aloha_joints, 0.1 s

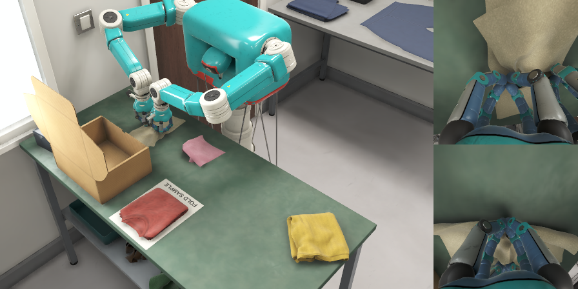R joints 86 43 -97 110 -97 67 123, 395 -138 15, 1 -3 -100, -79 61 -2, 0, tips 0 -5 123, 4 0 125, 0 6 122, -11 0 124. L joints 81 18 -83 92 -102 72 53, 384 -46 21, 2 -14 -99, 79 -61 10, 7, tips 0 11 120, 6 0 119, 0 -10 119, -9 0 119. Torso joints 417. Base. Camera 1237 1293 1257, -50 -58 -64, -74 67 -3
[1.408, 0.312, -1.446, 1.609, -1.787, 1.256, 0.925, 0.06, 0.000, 0.011, 0.120, 0.006, 0.000, 0.119, 0.000, -0.010, 0.119, -0.009, 0.000, 0.119, 1.506, 0.750, -1.702, 1.912, -1.696, 1.167, 2.141, 0.00, 0.000, -0.005, 0.123, 0.004, 0.000, 0.125, 0.000, 0.006, 0.122, -0.011, 0.000, 0.124, 0.417, 0.000, 0.000, 0.000]

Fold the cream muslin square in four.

[1.408, 0.312, -1.446, 1.608, -1.786, 1.256, 0.924, 0.00, 0.000, 0.007, 0.119, -0.001, 0.000, 0.117, 0.000, -0.004, 0.117, -0.002, 0.000, 0.117, 1.502, 0.747, -1.705, 1.909, -1.696, 1.166, 2.140, 0.00, 0.000, 0.027, 0.095, -0.037, 0.000, 0.076, 0.000, -0.031, 0.082, 0.033, 0.000, 0.080, 0.417, 0.000, 0.000, 0.000]
